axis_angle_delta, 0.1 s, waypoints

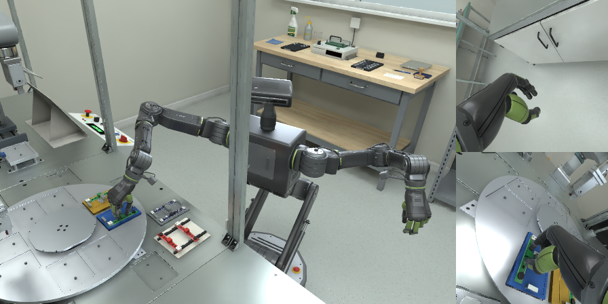R 559 -314 24, 2 -4 -100, 97 -24 3, 9, tips 15 30 124, 15 64 126, 7 45 63, -10 43 56, -22 41 51. L 78 594 66, -24 -2 -97, -85 -48 21, 25, tips 15 -27 124, 24 -67 125, 7 -67 126, -10 -40 66, -21 -39 59. Base. Camera 1237 575 939, -73 -46 -52, -54 84 2

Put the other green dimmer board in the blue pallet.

right position: 0.1 0.1 0.6; rotation: 0.96 -0.28 0.04 0.8; gripper: 2.0; thumb: 0.0 -0.9 0.0; index: 0.0 0.6 0.0; middle: 0.0 -0.1 0.6; ring: 0.0 -0.2 0.6; little: 0.0 -0.2 0.5
left position: 0.0 0.0 0.0; gripper: 2.5; thumb: 0.0 0.0 -0.1; index: 0.0 -0.1 -0.1; ring: 0.0 0.0 0.0; little: 0.0 0.0 0.0
base: 0.0 0.0 0.0
